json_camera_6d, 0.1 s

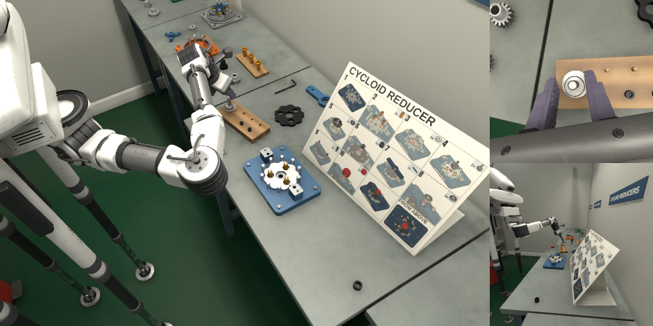R -56 -228 1160, 38 24 89, 77 45 -45, 30. Base. Camera 846, -9 -63 -77
{"arm": {"position": [-0.056, -0.228, 1.160], "rotation": [0.513, -0.859, 0.011, 0.768, 0.453, -0.452], "gripper": 0.030}, "base": [0.000, 0.000, 0.000]}

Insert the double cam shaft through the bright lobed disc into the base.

{"arm": {"position": [-0.055, -0.219, 1.172], "rotation": [0.512, -0.859, 0.011, 0.768, 0.452, -0.453], "gripper": 0.030}, "base": [0.000, 0.000, 0.000]}
